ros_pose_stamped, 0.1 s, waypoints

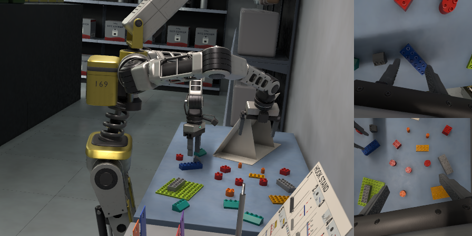R 502 -127 229, 1 39 -92, 100 -2 0, 110. L 310 103 73, 5 -4 -100, -55 -84 1, 55. Base. Camera 38 -1808 675, 10 97 -23, 99 -8 7
right_pose: {position: {x: 0.5022, y: -0.1266, z: 0.2294}, orientation: {x: -0.701, y: -0.685, z: -0.141, w: 0.140}}
right_gripper: {position: 0.1100}
left_pose: {position: {x: 0.3098, y: 0.1031, z: 0.0731}, orientation: {x: 0.958, y: -0.285, z: 0.029, w: 0.012}}
left_gripper: {position: 0.0553}
base: {forward: 0.0000, left: 0.0000, turn_left: 0.000}

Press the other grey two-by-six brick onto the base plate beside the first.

right_pose: {position: {x: 0.5144, y: -0.1223, z: 0.2143}, orientation: {x: -0.749, y: -0.625, z: -0.169, w: 0.141}}
left_pose: {position: {x: 0.3183, y: 0.1289, z: 0.0713}, orientation: {x: 0.977, y: -0.211, z: 0.017, w: 0.005}}
